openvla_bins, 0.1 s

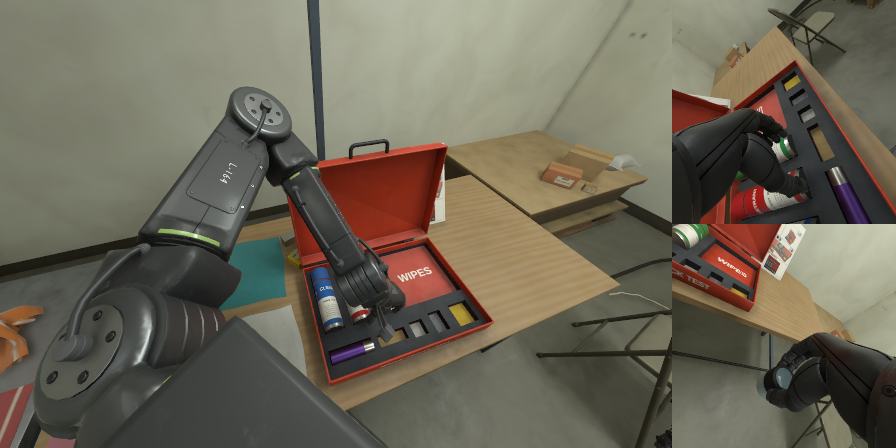R 505 356 328, 0 70 72, 18 -71 69, 29, tips 13 18 104, 18 59 105, 4 60 105, -11 53 102, -23 55 92. L 107 205 510, -14 75 65, -86 23 -45, 60, tips 12 -3 105, 18 -75 105, 3 -76 105, -10 -76 102, -23 -78 91. Base. Head 35 46. Camera 645, 0 -70 -72

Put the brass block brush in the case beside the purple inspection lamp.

128 128 128 128 128 128 43 128 128 128 128 128 128 128 128 128 128 128 128 128 128 128 116 125 137 130 132 124 189 128 128 128 128 128 128 128 128 128 128 128 128 128 128 128 128 128 128 128 128
